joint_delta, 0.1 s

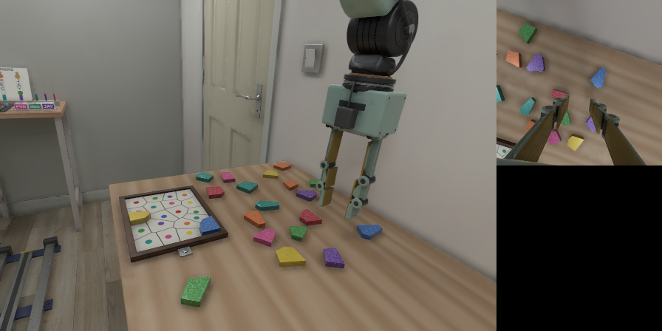R joints -5 51 85 0 45 -6, 910 74 81, -2 0 -100, 18 -98 -1, 54. Torso joints 154. Camera 470 -277 356, 47 81 -37, 88 -48 7

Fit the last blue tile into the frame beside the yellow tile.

R513527444498514493500
